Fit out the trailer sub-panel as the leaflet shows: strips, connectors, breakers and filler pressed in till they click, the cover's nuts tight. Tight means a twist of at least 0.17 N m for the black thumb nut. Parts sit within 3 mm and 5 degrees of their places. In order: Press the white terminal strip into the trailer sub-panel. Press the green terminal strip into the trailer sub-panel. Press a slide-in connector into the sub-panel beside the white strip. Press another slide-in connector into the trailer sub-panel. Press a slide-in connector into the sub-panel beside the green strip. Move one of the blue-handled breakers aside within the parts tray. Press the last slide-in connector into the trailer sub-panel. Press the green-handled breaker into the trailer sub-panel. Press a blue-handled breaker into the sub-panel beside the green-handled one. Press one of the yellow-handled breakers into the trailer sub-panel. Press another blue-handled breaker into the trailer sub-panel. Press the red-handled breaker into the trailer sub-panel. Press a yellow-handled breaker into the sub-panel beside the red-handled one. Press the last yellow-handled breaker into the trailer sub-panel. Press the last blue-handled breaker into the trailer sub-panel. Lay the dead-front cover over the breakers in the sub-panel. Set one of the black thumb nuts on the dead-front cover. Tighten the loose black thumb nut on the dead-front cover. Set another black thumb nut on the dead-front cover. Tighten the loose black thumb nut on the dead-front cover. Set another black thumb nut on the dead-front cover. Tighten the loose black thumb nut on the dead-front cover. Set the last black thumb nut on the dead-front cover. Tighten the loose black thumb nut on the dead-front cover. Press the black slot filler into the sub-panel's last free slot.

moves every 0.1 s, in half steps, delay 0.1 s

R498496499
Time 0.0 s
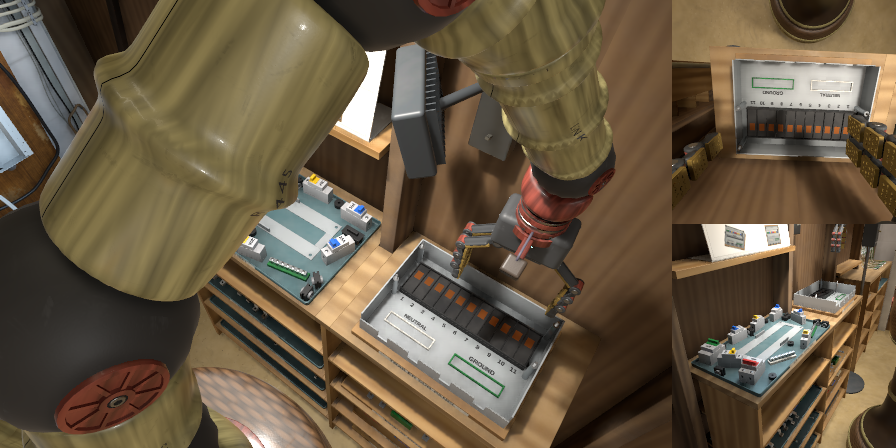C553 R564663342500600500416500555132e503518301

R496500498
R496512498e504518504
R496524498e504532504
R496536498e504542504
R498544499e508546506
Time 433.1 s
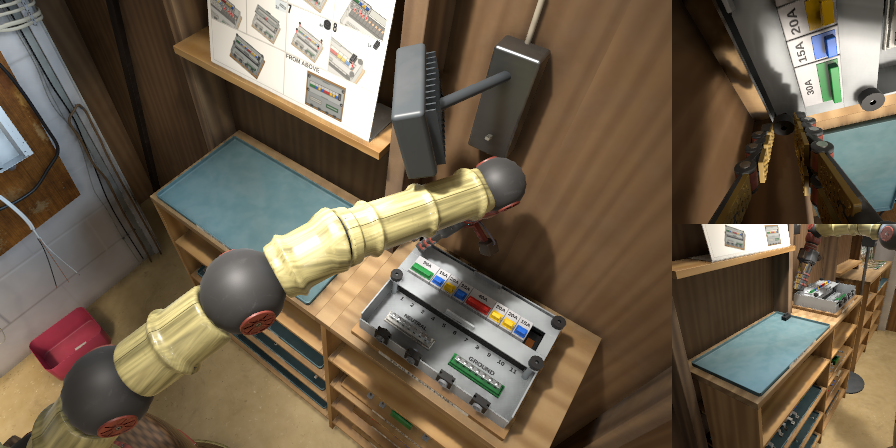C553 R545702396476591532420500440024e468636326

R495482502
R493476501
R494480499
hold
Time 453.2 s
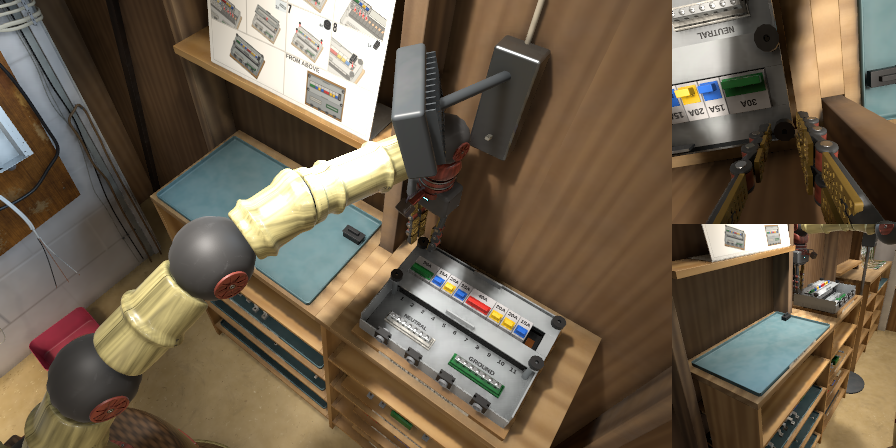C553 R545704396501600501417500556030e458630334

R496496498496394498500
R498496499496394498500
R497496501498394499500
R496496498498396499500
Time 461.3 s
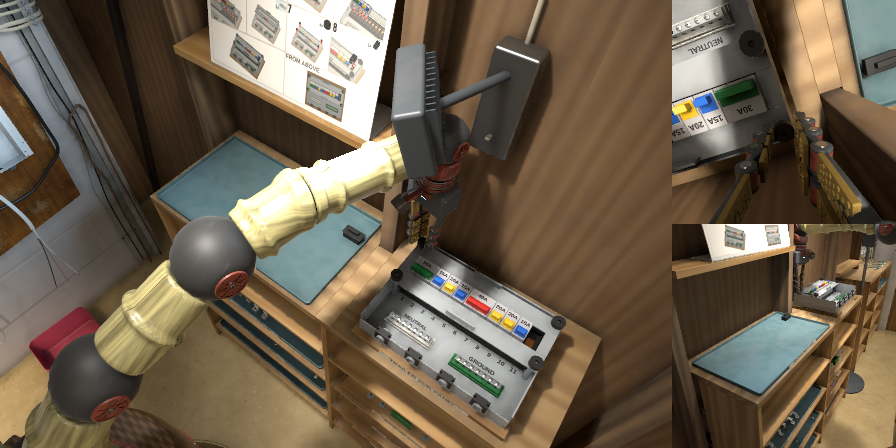C553 R544704396501600500450500587023e458630335

R498496499503606499500
R498496499503598499500
R498496499503562499500
R498496499503522499500
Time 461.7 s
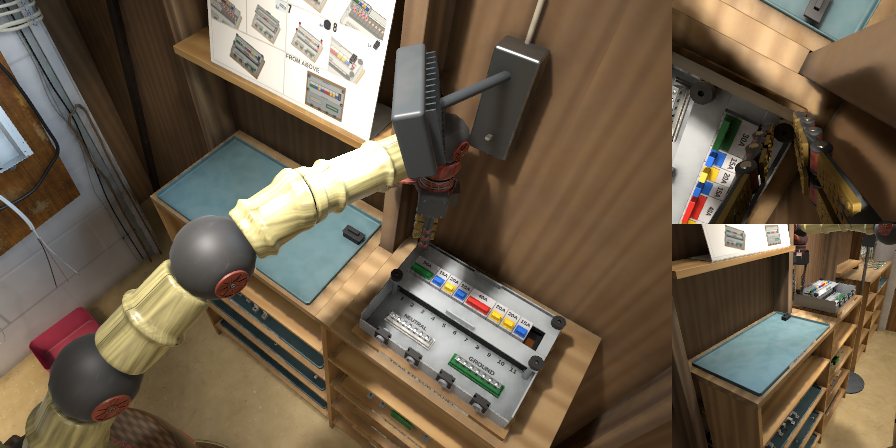C553 R544704396501600500521500598023e458630335

hold
hold
R498496499501496498510
R498496499501490498506
R498496499501476498500
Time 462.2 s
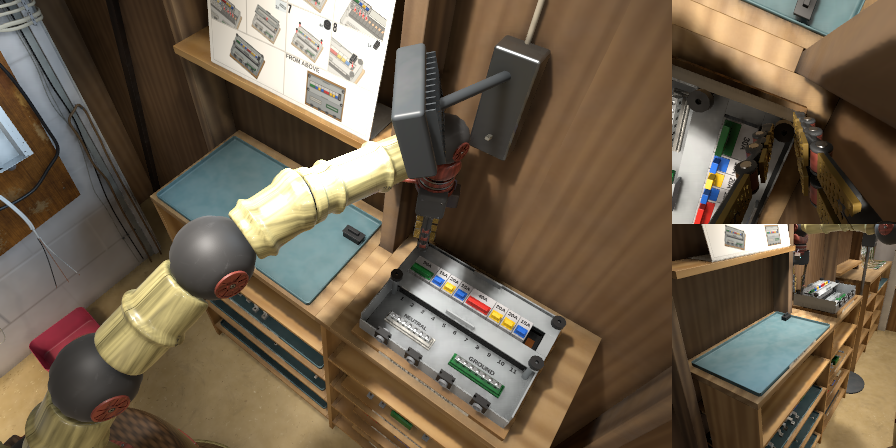C553 R544704396501600501523499597023e458630335

R498496499501456498500
R498496499498428499500
R496496498498406499500
R496496500498398499500
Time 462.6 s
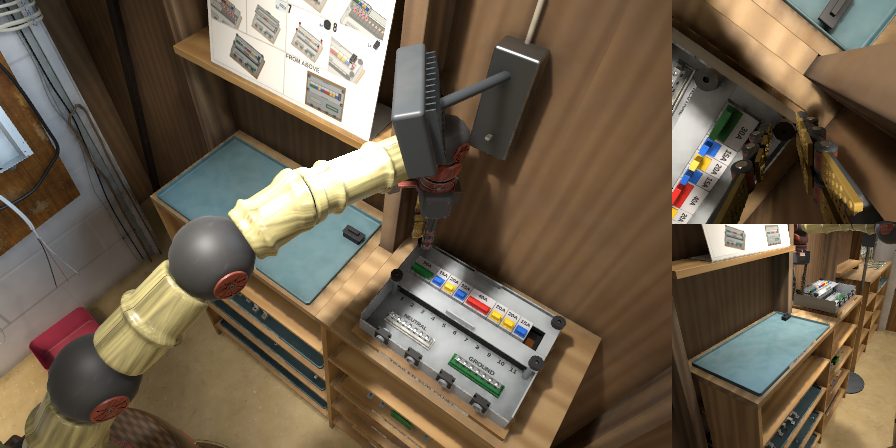C553 R545704396501600501491499600029e458630335

R496496498498396499500
R496496500498394499500
R498496499498394499500
R498496499499394497500
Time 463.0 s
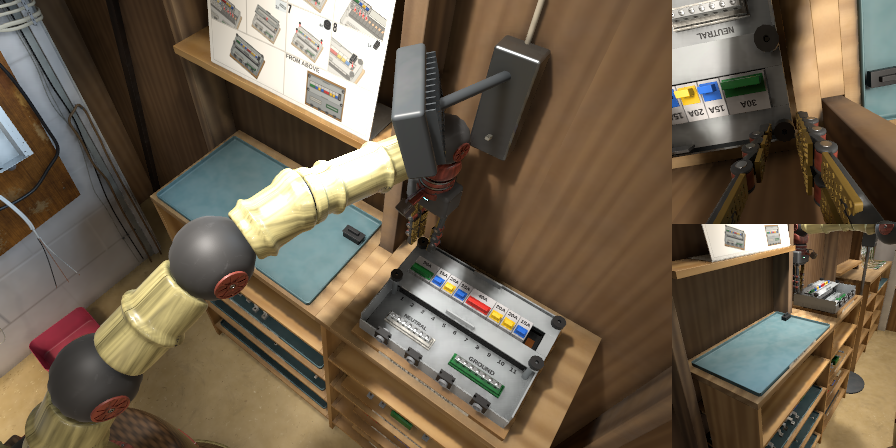C553 R545704396501600501423500564029e458630334

R496496498499394497500
R496496500496394498500
R496496500496394498500
R497498501498394499500
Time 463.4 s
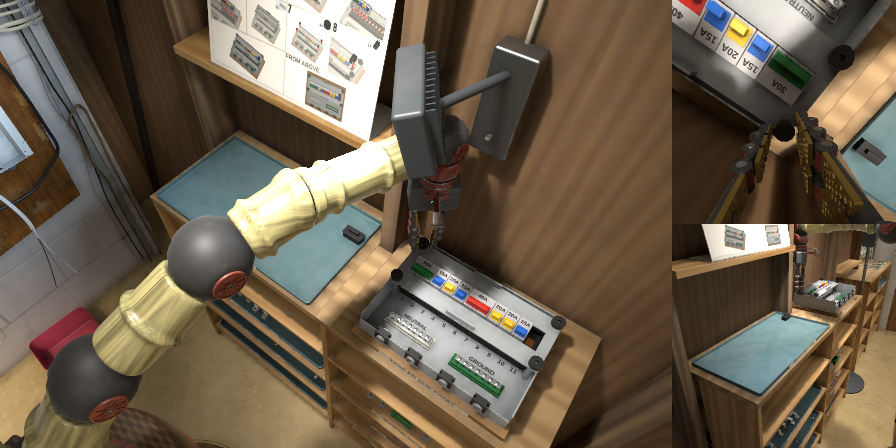C553 R545704397502600501402502480029e457630335

R496496498498396499500
R497496496498396499500
R496496498498394499500
R498496499498394499500
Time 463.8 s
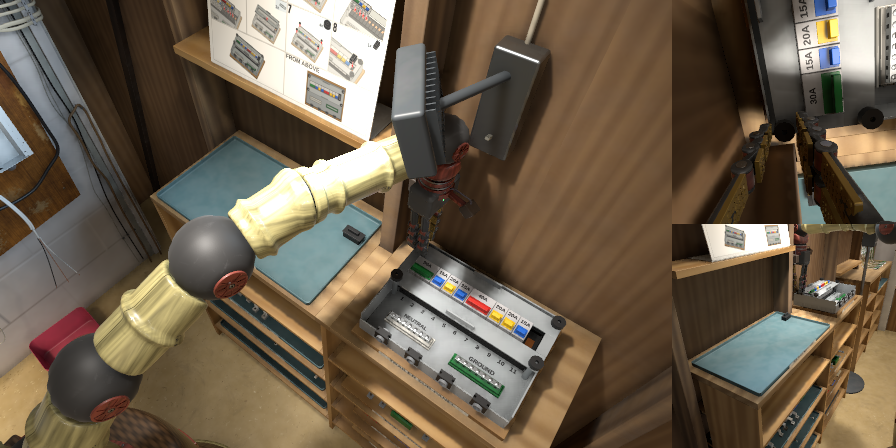C553 R545704396501600501437502422029e458630334

R497496501499402497500
R496496500499438497500
hold
R496496498500498500500
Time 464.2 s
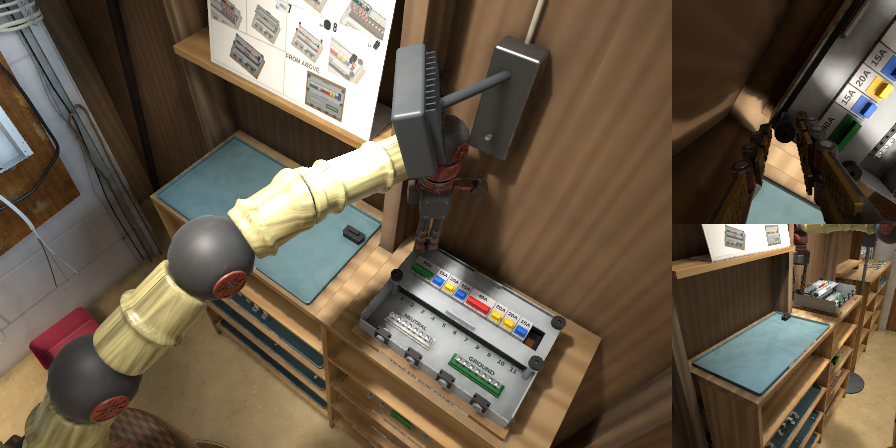C553 R545704396502600501498501400029e457629334

hold
R498496499500500500489
R498496499500504500500
R496496498500510500500
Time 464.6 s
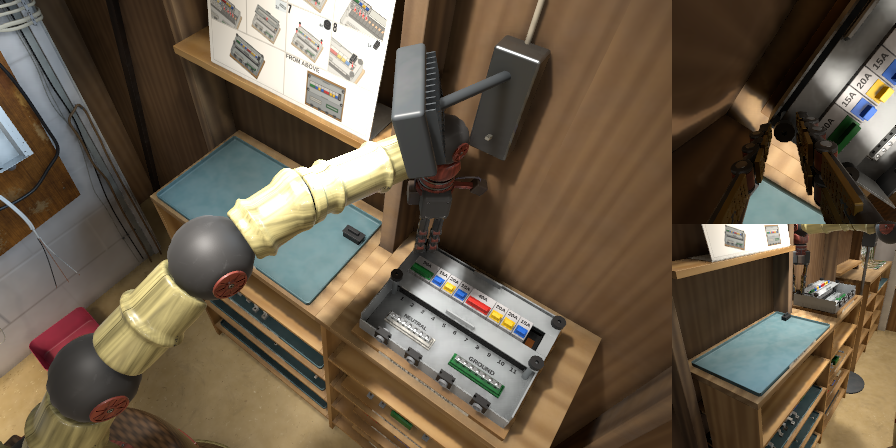C553 R545704396502600501500501400029e457630334

R496496498500524500500
R496496498500544500500
R496496498502570501500
R496496498503592499500
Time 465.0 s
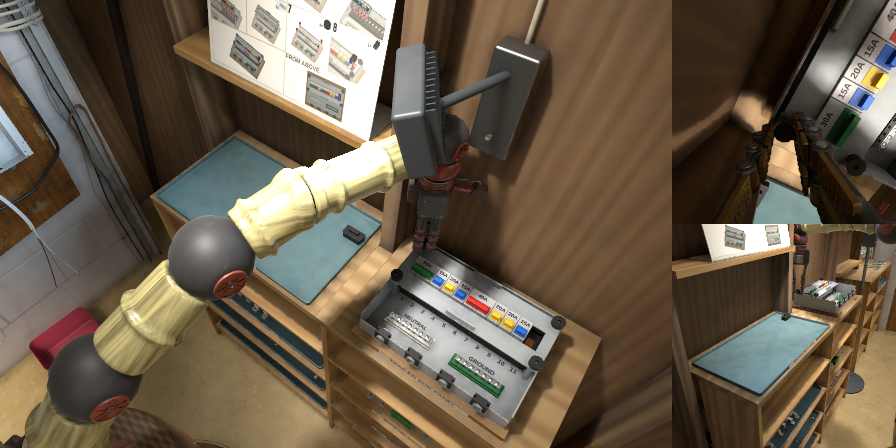C553 R545704396502600501474501403023e458630334

R496496498503604499494
R496496500502606501500
R497496501504606502500
R497496501504606502500
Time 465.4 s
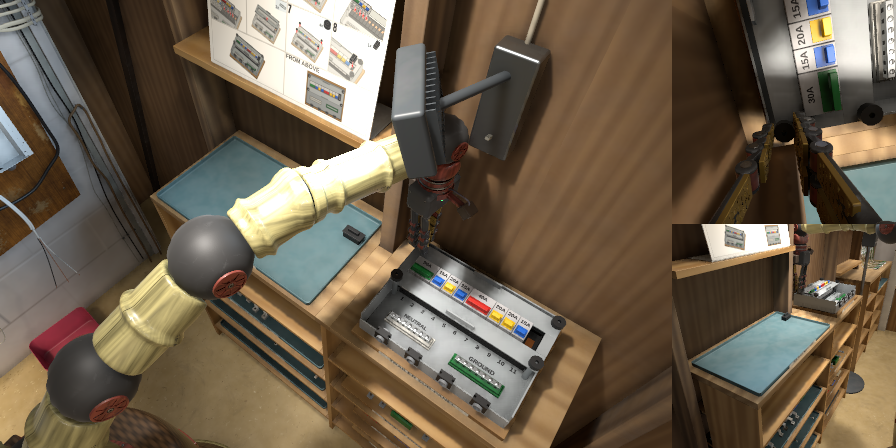C553 R545704396502600500420502441023e457630335

R497496501504606500500
R497496501503606499500
R497496501503606499500
R497496501504606500500
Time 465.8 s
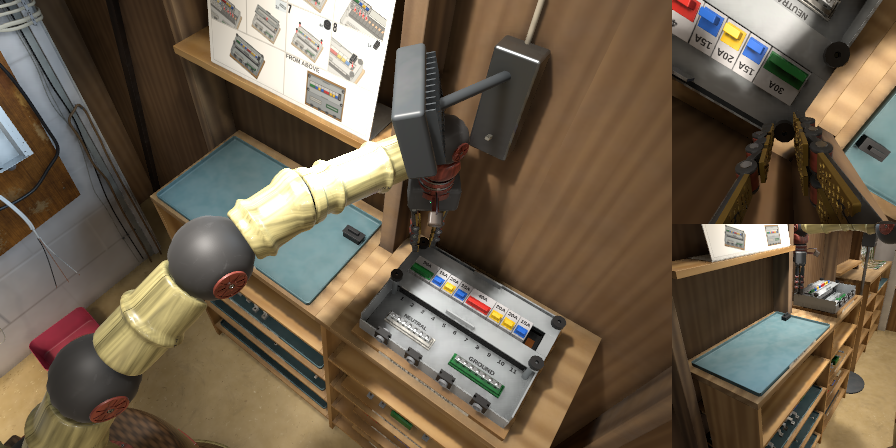C553 R545704396502600500403501526023e457630335

R497496501504604500500
R499496502504604502500
R499496502504606502500
R499496502504606500500
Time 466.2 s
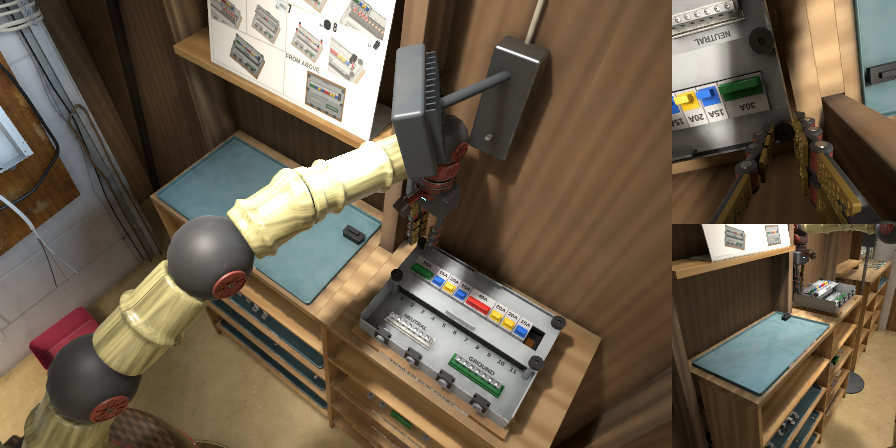C553 R544704396501600500442501581023e458630335

R499496502503606499500
R500496500503598499500
R500496500503562499500
hold
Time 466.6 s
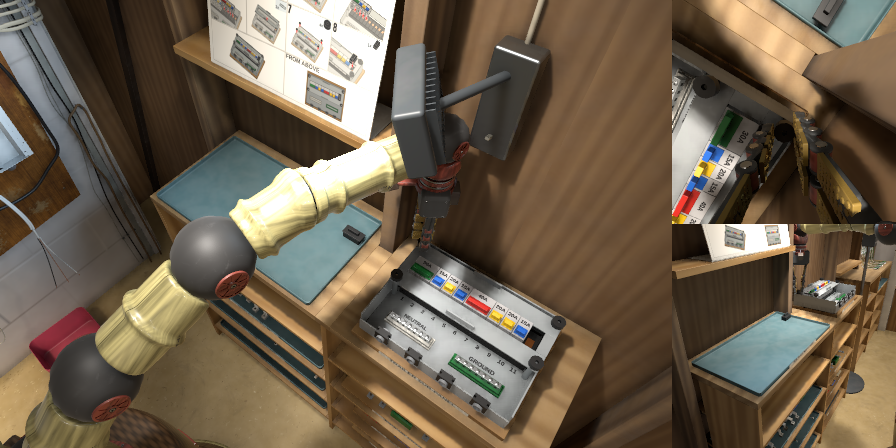C553 R544704396501600500521500598023e458631335

R500494500504504497500
hold
hold
R500494500501494498510
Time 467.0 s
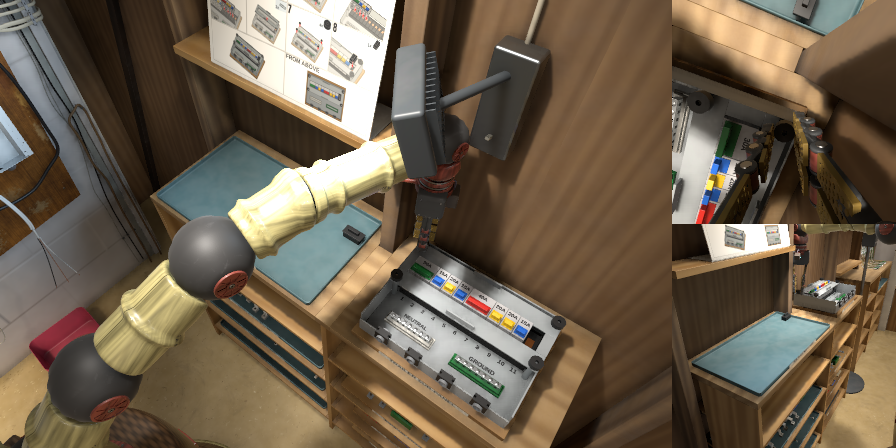C553 R544704396501600501526499597023e458630335

R500494500501488498507
R500494500501474498500
R500494500501456498500
R498496499498428499500
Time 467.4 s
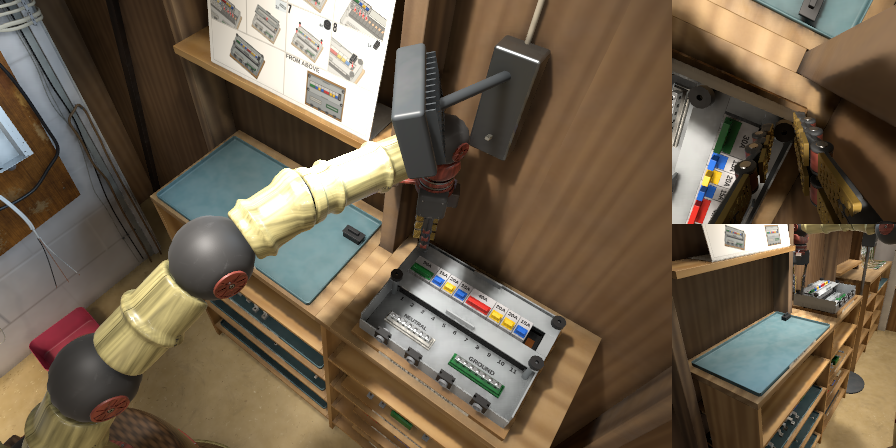C553 R545704396501600501516499599026e458630335

R496496498498406499500
R496496500498396499500
R496496498498394499500
R496496498498394499500
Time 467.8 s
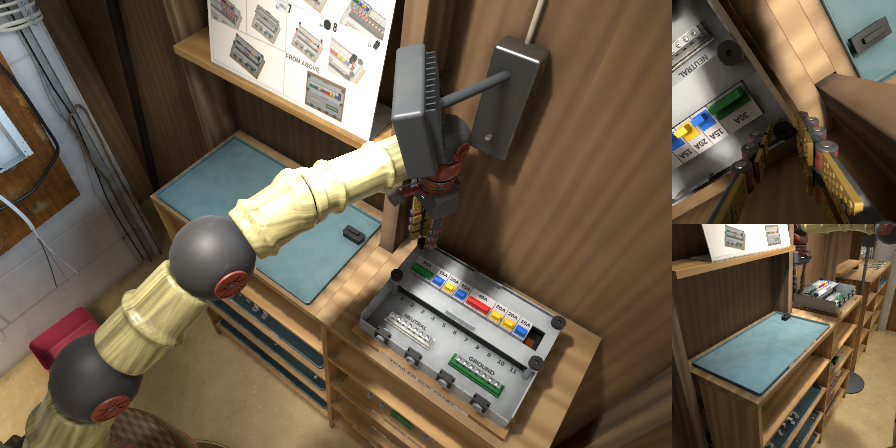C553 R545704396501600501445500584030e458630335

R496496498498396499500
R496496498499396497500
R497496501499394497500
R497496501496394498500
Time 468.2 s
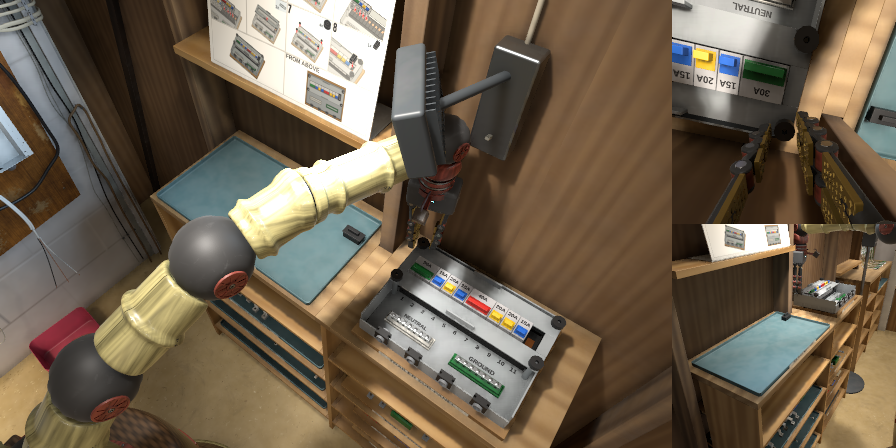C553 R545704396501600501405501530030e457629334

R498498499496394498500
R496498498498394499500
R496496498498394499500
R496494498498396499500
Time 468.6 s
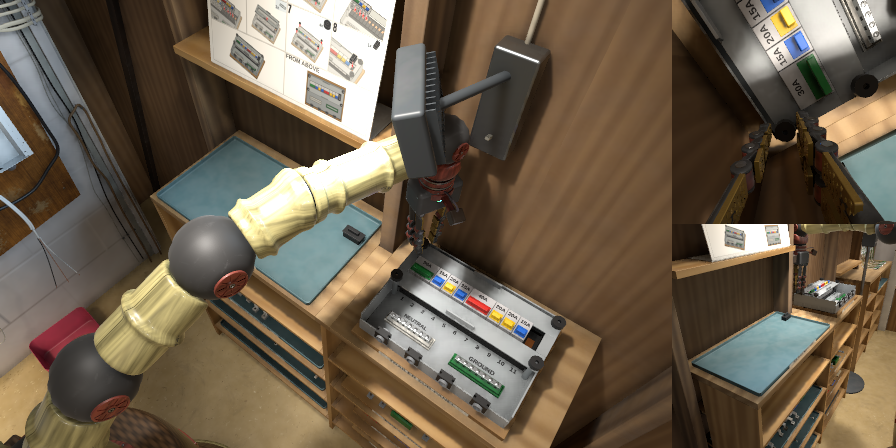C553 R545704396501600501417502444030e458630334

R496496500498396499500
R496496498498394499500
R496496498499400497500
R498496499499438497500
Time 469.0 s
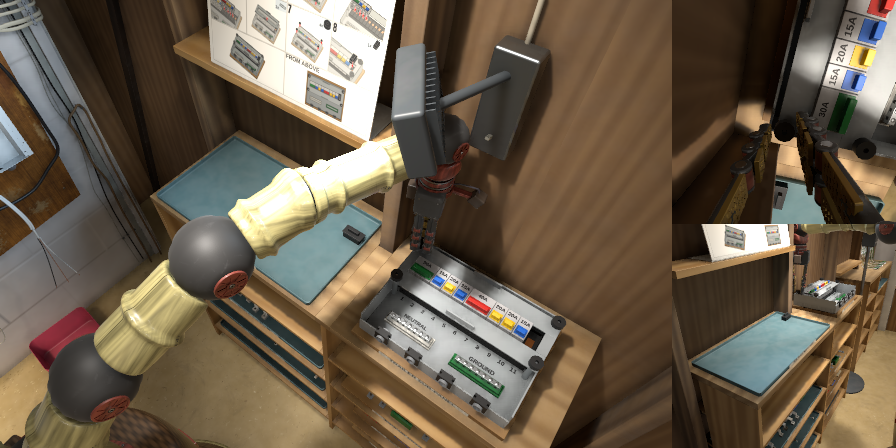C553 R545704396501600501482501402030e457629334

hold
R497496501500498500500
hold
R496496498500502500489
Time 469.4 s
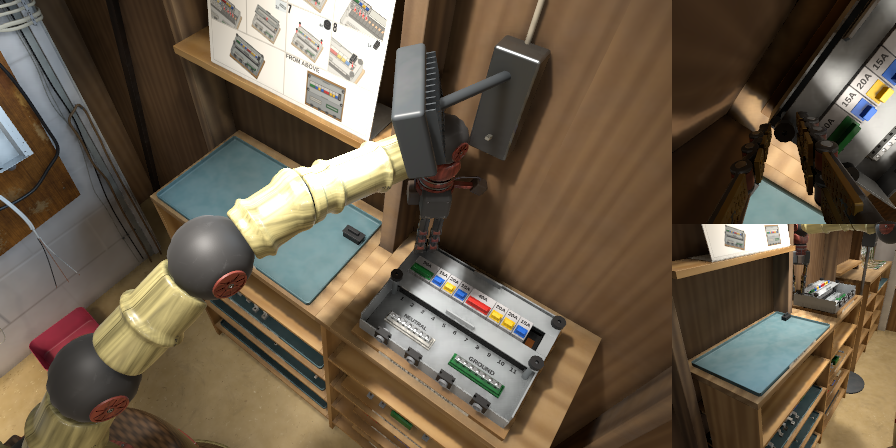C553 R545704397502600501500501400030e457630334

R496496498500504500500
R496496498500510500500
R496496498500524500500
R496496498500542500500
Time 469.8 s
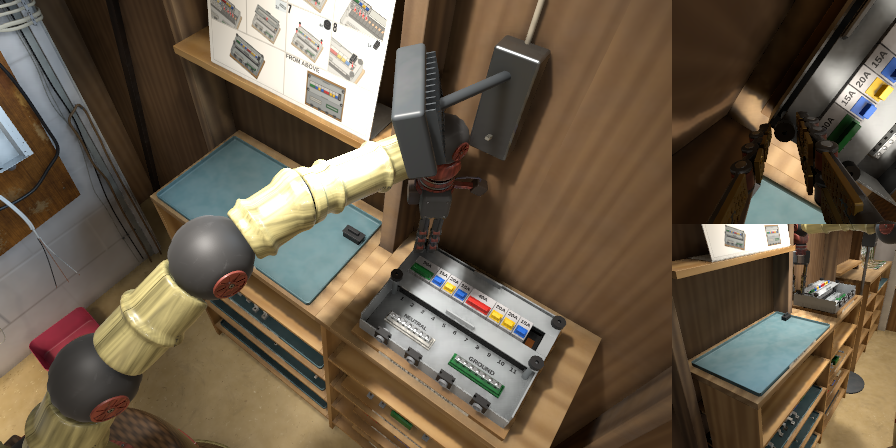C553 R545704396502600501493501400027e457630334

R496496498502570501500
R496496498502594501500
R496496498503604499494
R496496498503606499500
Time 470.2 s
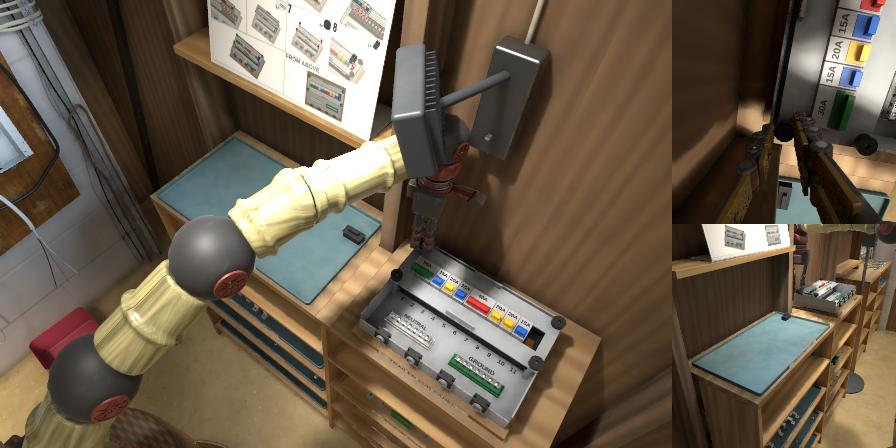C553 R545704396501600501449501414023e458630334

R496496500504606502500
R497496501504606502500
R497496501502604501500
R497496501502604501500
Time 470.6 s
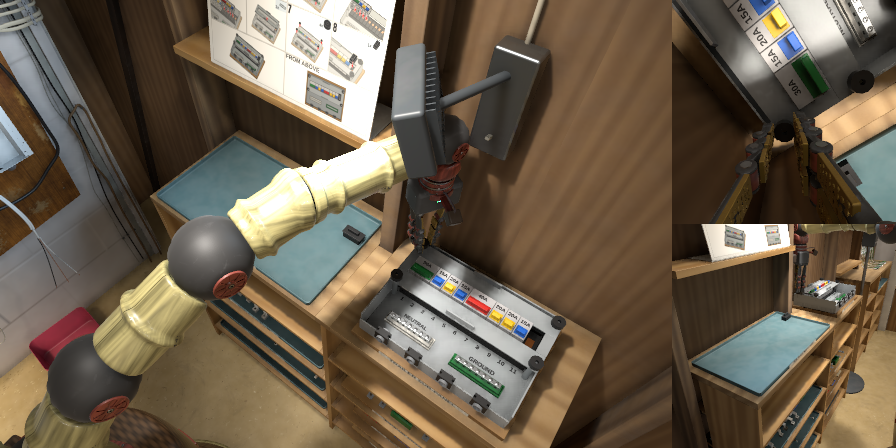C553 R545704396502600501403502477023e457630334

R497496501504606502500
R497496501504606500500
R497496501503606499500
R497496501502606501500
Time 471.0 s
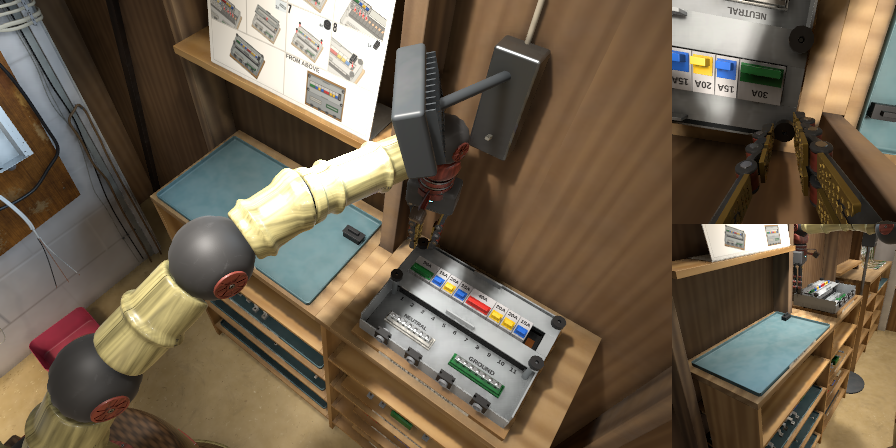C553 R545704396501600501415501553023e457630335

R497496501504606502500
R497496501504606500500
R499496502504606500500
R499496502504598500500
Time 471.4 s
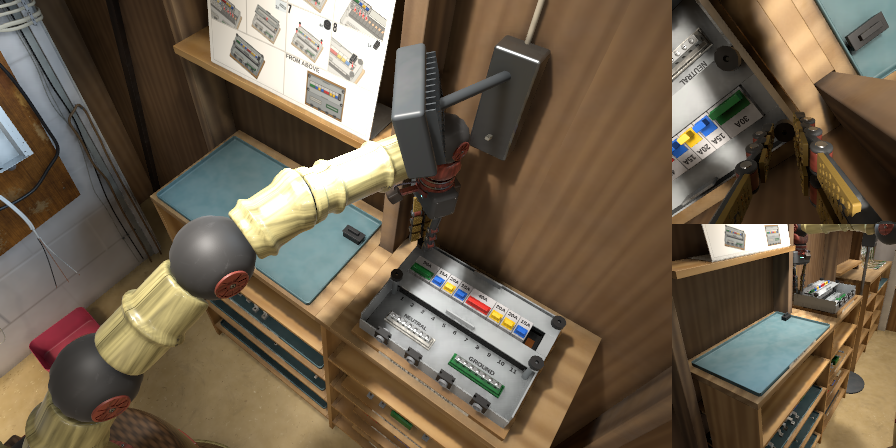C553 R544704396501600500478500598023e458630335

R499496502503562499500
hold
hold
hold
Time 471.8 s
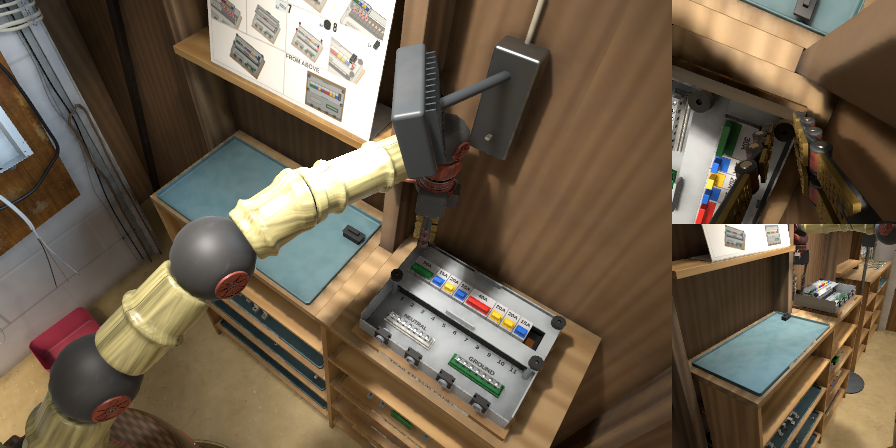C553 R544704396501600500525500597023e458630335

R500496500501496498510
R500496500501488498507
R500496500501474498500
R500496500501456498500
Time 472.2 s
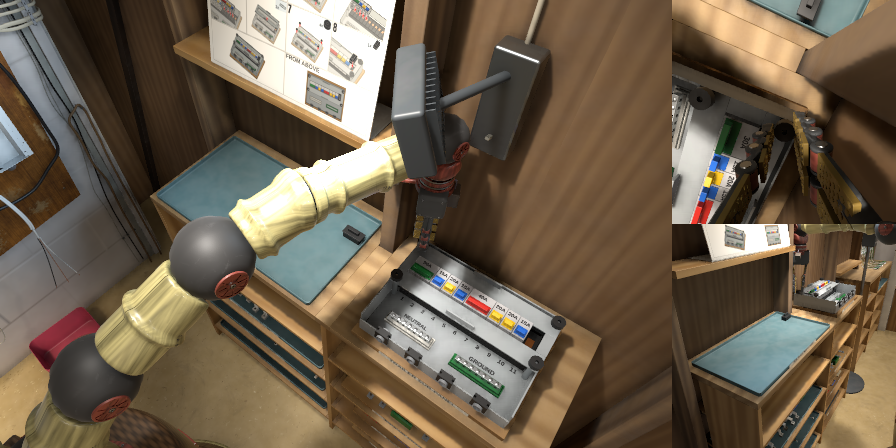C553 R545704396501600500520499598025e458630335

R496496498501430498500
R495494497499406497500
R496494498498396499500
R497496501498394499500
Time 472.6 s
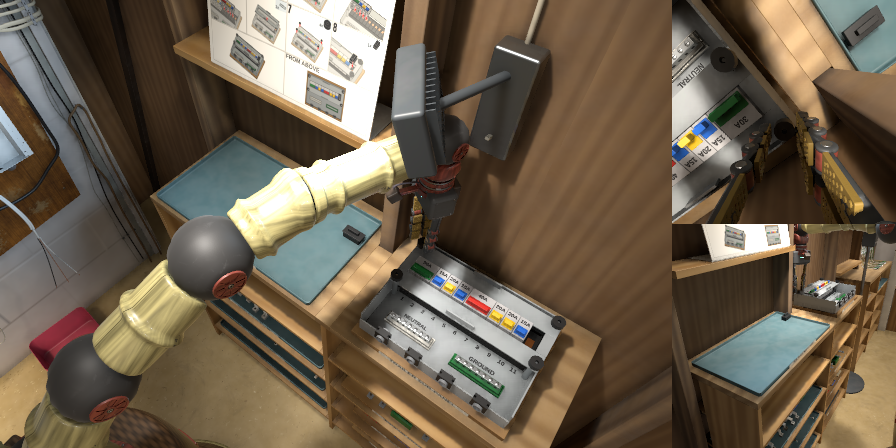C553 R545704396501600501454499589030e458630334

R497498501496394498500
R496496498496394498500
R496496498498394499500
R496496498498394499500
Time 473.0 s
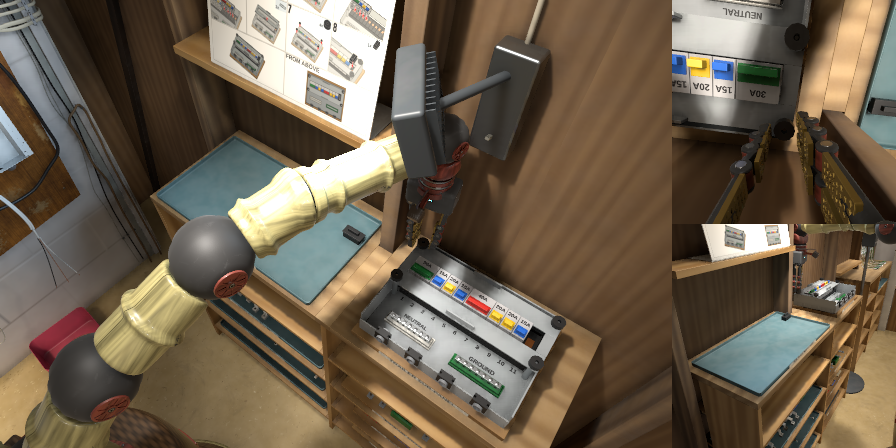C553 R545704396501600501408501539030e458630335

R496496498498396499500
R496496500498396499500
R498498499498394499500
R498498499498394499500
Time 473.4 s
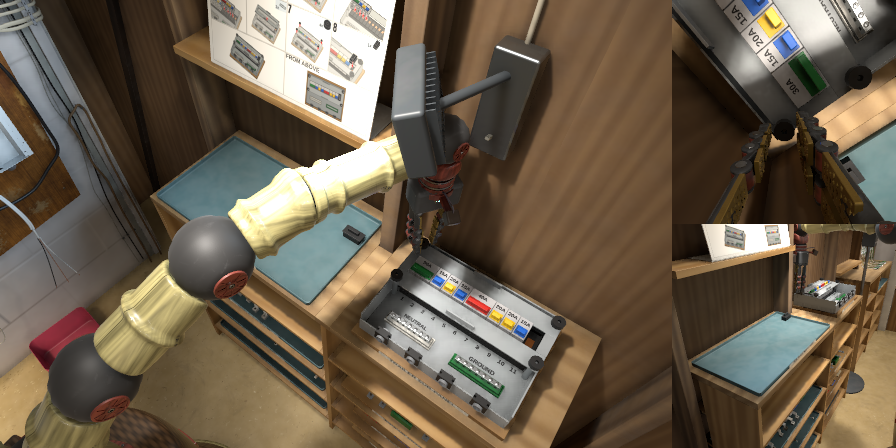C553 R545704396501600501412501453030e458630335

R496496498499394497500
R496494500499394497500
R496494500496394498500
R498496499496402498500
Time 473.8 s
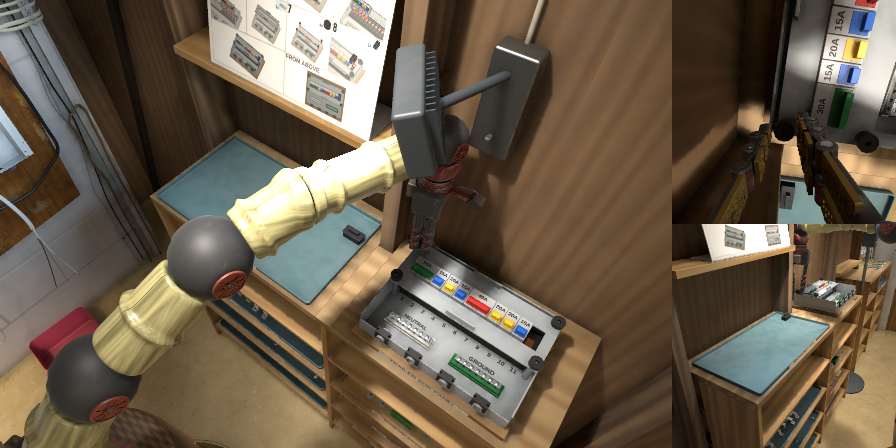C553 R545704396502600501473501404030e457630335

R498498499498440499500
R496496498500478500500
hold
hold
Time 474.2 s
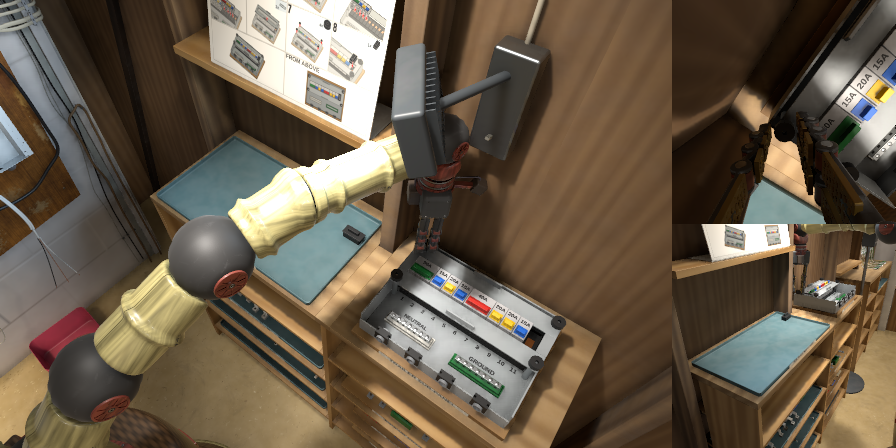C553 R545704396501600501500501400030e458630335

R496496498500506500488
R496496498500512500500
R498496499501524498500
R498496499503542499500
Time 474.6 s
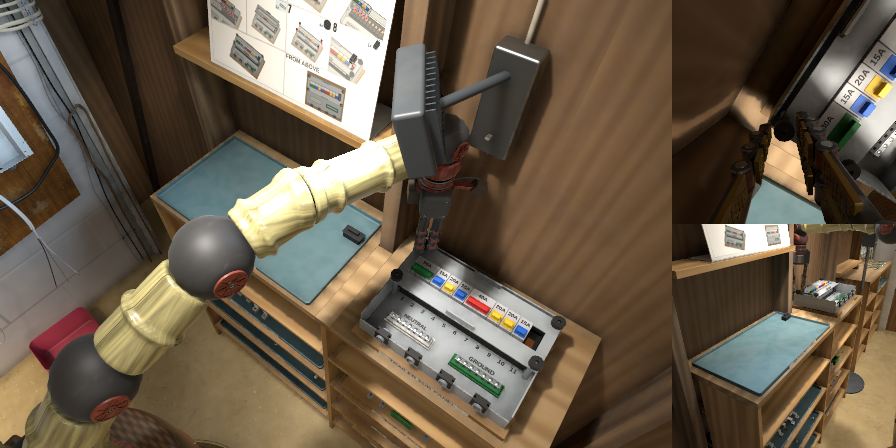C553 R545704396502600501490501400030e457630334

R496496498502570501500
R496496498502594501500
R496496500502604501500
R496496500502606501500
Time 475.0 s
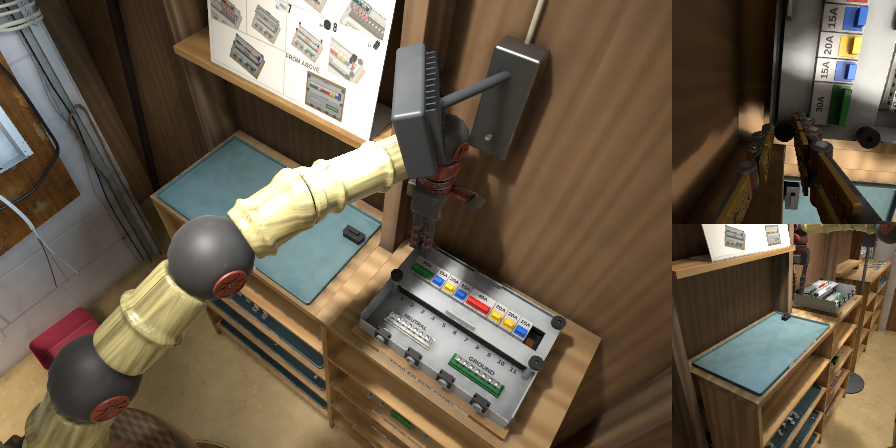C553 R545704396502600501433502426023e457629334

R496496500502606501494
R497496501503604499500
R497496501504604500500
R497496501504606500500
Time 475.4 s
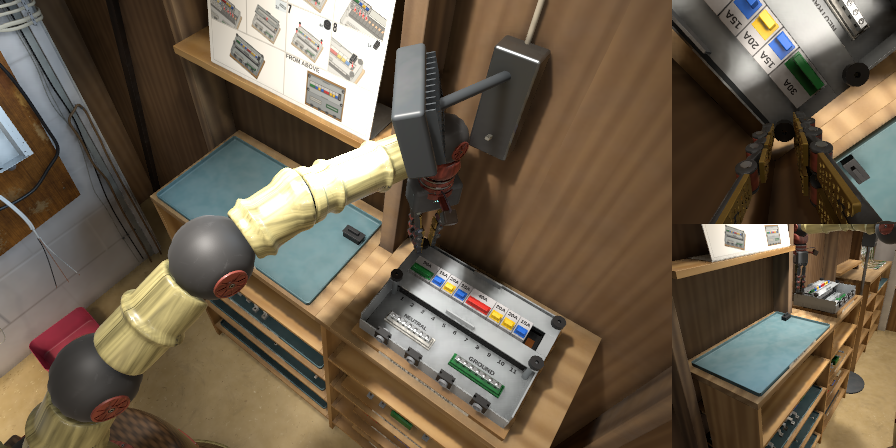C553 R545704396502600500401502486023e457630335

R497496501504606502500
R497496501504606502500
R497496501504606500500
R497496501503606499500
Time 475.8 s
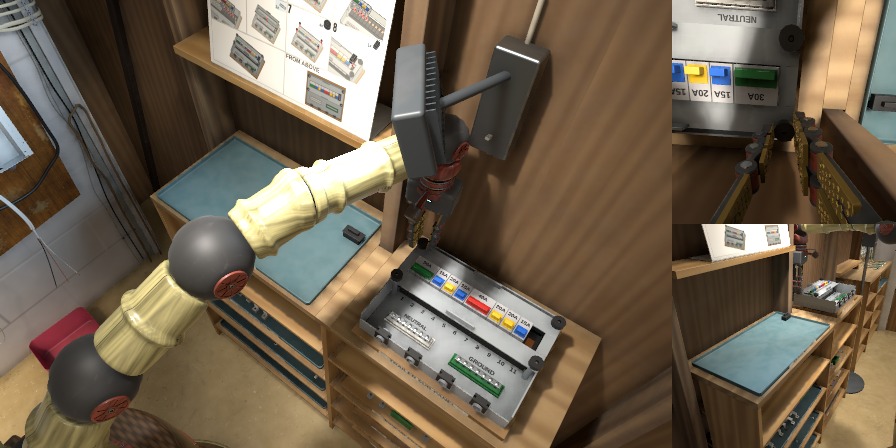C553 R544704396502600501427501569023e457630334

R499496502504606502500
R499496502504606500500
R499496502504606500500
R499496502504598500500
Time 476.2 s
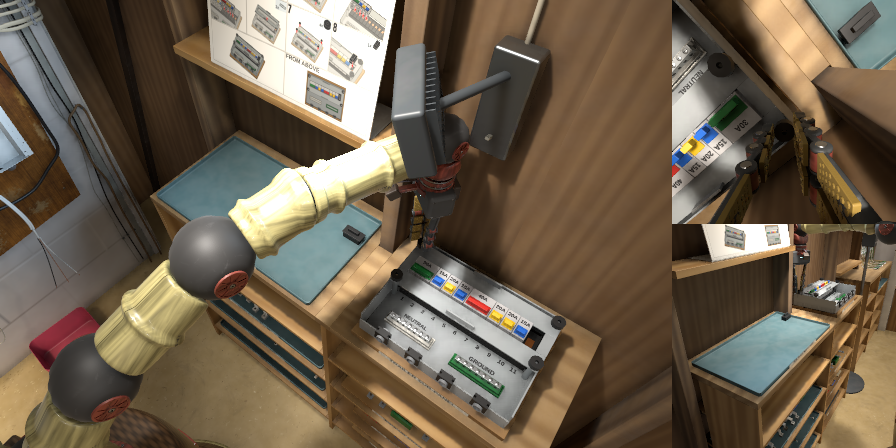C553 R544704396501600500498500600023e458630335

R500496500503562499500
hold
hold
hold
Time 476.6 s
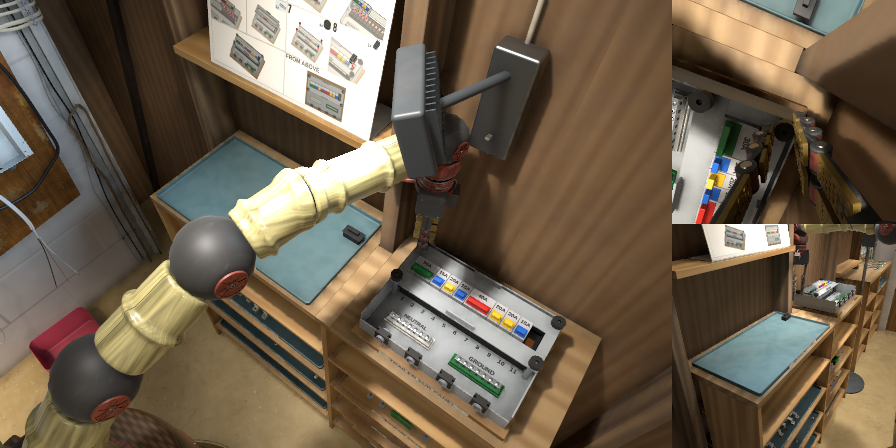C553 R544704396501600500525500597023e458630335

R500496500501496498510
R500496500501490498507
R500496500501474498500
R500496500501456498500
R500496500501428498500
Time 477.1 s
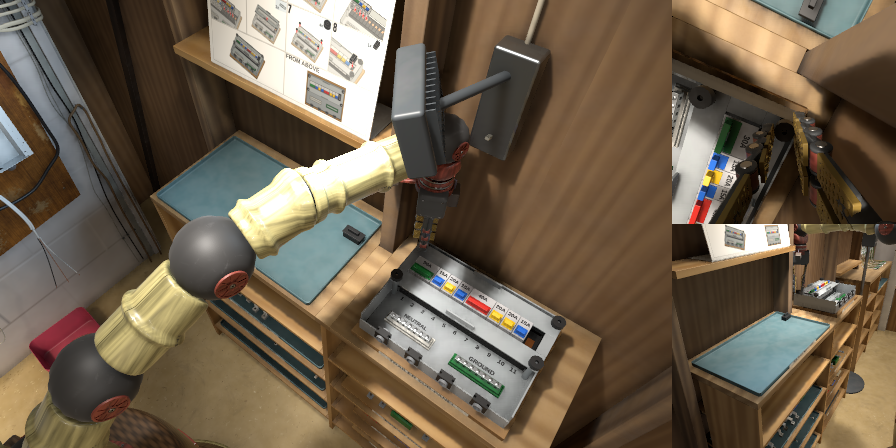C553 R544704396501600500513500599023e458630335

R500496500499404497500
R500496500499394497500
R497496501498392499500
R496496498498392499500
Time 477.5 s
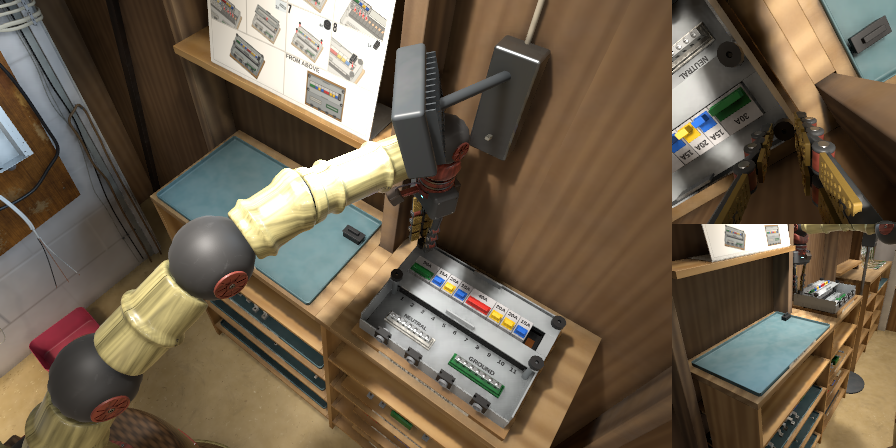C553 R545704396501600501446500584030e458630335

R496496498498394499500
R496494498498394499500
R496496498499394497500
R498496499499394497500
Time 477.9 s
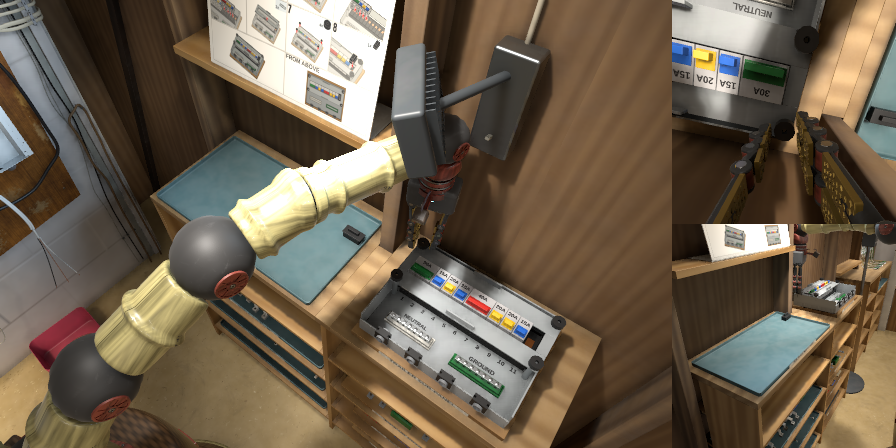C553 R545704396501600501404501529030e458630335

R496496498498396499500
R497498501496396498500
R497498501496394498500
R496496500498394499500
